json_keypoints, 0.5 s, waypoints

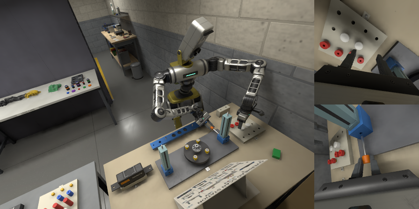R 355 52 804, 49 51 -71, 16 -85 -50, 20. L 454 220 864, 0 0 -100, 50 -86 0, 60. Base. Camera 1018 -411 1685, -78 10 -61, 25 95 -16
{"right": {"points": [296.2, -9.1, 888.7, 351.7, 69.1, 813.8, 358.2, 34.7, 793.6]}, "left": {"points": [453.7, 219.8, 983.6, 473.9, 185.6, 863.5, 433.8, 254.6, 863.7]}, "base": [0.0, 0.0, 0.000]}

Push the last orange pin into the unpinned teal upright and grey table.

{"right": {"points": [301.6, -7.4, 889.7, 357.9, 66.0, 811.9, 362.6, 41.0, 797.2]}, "base": [-0.1, 0.0, 0.000]}
